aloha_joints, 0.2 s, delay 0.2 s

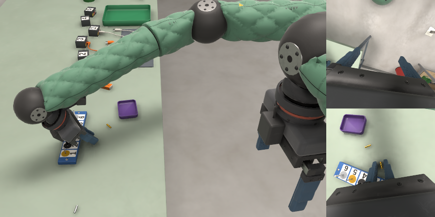R joints 88 22 -104 46 100 -114 1, 947 -290 16, -54 -23 -81, -39 92 1, 18. L joints 103 44 -84 120 106 -98 77, 630 119 284, 0 0 -100, 0 100 0, 110. Torso joints 616. Camera 864 421 686, -13 -76 -64, -98 17 0
[1.803, 0.766, -1.461, 2.086, 1.844, -1.719, 1.350, 1.00, 1.543, 0.376, -1.823, 0.805, 1.747, -1.983, 0.016, 0.17, 0.616]

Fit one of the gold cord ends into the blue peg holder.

[1.803, 0.766, -1.461, 2.086, 1.844, -1.719, 1.349, 1.00, 1.542, 0.375, -1.824, 0.804, 1.745, -1.983, 0.012, 0.00, 0.616]
